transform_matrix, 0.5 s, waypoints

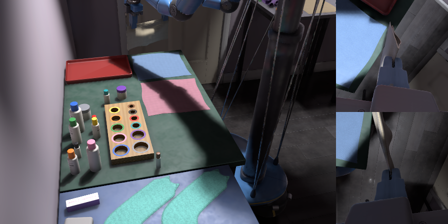R 485 -198 963, 8 -5 -100, 85 -52 10, 2. L 584 -38 964, 13 -8 -99, 84 -52 15, 2. Base. Camera -160 1284 1565, 31 -74 -60, -92 -39 1
right matrix: 0.524 0.848 0.082 0.485 0.852 -0.522 -0.050 -0.198 0.000 0.096 -0.995 0.963; gripper: 0.002
left matrix: 0.525 0.842 0.125 0.584 0.851 -0.519 -0.078 -0.038 0.000 0.148 -0.989 0.964; gripper: 0.002
base: 0.000 0.000 0.000

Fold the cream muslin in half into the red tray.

right matrix: 0.645 0.750 0.146 0.525 0.764 -0.633 -0.122 -0.120 0.001 0.190 -0.982 0.983; gripper: 0.000
left matrix: 0.646 0.731 0.221 0.646 0.763 -0.620 -0.180 0.024 0.006 0.285 -0.959 0.983; gripper: 0.001
